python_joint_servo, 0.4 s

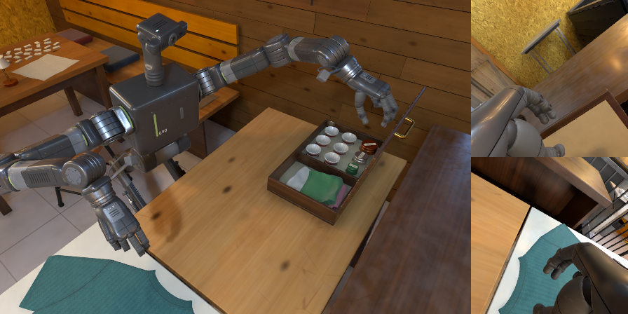R joints 141 78 -111 112 -94 74 -141, 481 -369 203, 0 6 -100, 100 -5 -1, 44, tips 15 17 124, 24 76 125, 6 76 125, -10 40 66, -22 39 60. L joints 132 31 -104 56 80 -61 36, 731 282 372, 33 5 -94, -93 -13 -34, 37, tips 15 -21 124, 23 -73 125, 6 -73 125, -10 -40 66, -21 -39 60. Torso joints 189. Base. Camera 1003 -495 899, -55 50 -67, 69 72 -2
right.servo_j([2.461, 1.357, -1.942, 1.954, -1.644, 1.292, -2.463])
right.gripper.move(0.044)
right.move_thumb(0.015, 0.017, 0.124)
right.move_index(0.024, 0.076, 0.125)
right.move_middle(0.006, 0.076, 0.125)
right.move_ring(-0.010, 0.040, 0.066)
right.move_little(-0.022, 0.039, 0.060)
left.servo_j([2.309, 0.543, -1.817, 0.972, 1.402, -1.066, 0.627])
left.gripper.move(0.037)
left.move_thumb(0.015, -0.021, 0.124)
left.move_index(0.023, -0.073, 0.125)
left.move_middle(0.006, -0.073, 0.125)
left.move_ring(-0.010, -0.040, 0.066)
left.move_little(-0.021, -0.039, 0.060)
torso.move(0.189)
base.move(0.000, 0.000, 0.000)

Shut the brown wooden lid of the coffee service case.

right.servo_j([2.462, 1.357, -1.941, 1.956, -1.644, 1.293, -2.463])
right.gripper.move(0.045)
right.move_index(0.023, 0.077, 0.125)
right.move_ring(-0.010, 0.040, 0.065)
right.move_little(-0.021, 0.039, 0.060)
left.servo_j([2.206, 0.442, -1.781, 0.744, 1.418, -0.994, 0.511])
left.gripper.move(0.038)
left.move_thumb(0.015, -0.020, 0.124)
left.move_ring(-0.010, -0.040, 0.067)
